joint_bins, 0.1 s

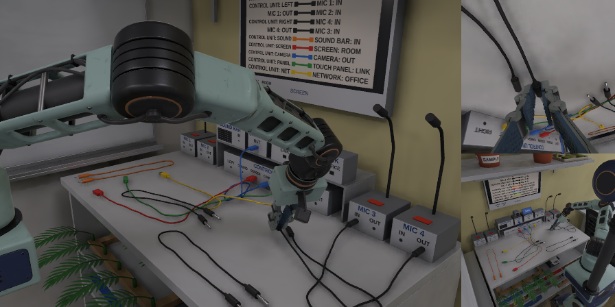R joints 62 70 58 83 -25 50 -80, 598 -129 871, 22 51 -83, -92 39 0, 13. Torso joints 369. Base. Camera -4 -707 1309, 59 74 -32, 78 -62 0

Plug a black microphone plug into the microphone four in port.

128 123 124 127 131 122 142 11 128 128 128 128
